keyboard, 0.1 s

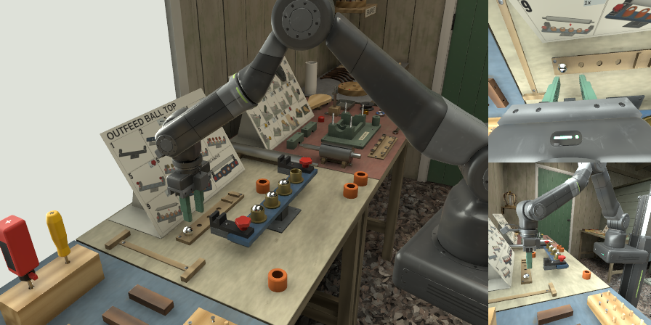R -150 560 871, 1 100 0, 52 0 86, 38. Base. Camera 633, -2 44 90, 100 4 0

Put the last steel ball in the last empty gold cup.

> a5 f6 s2
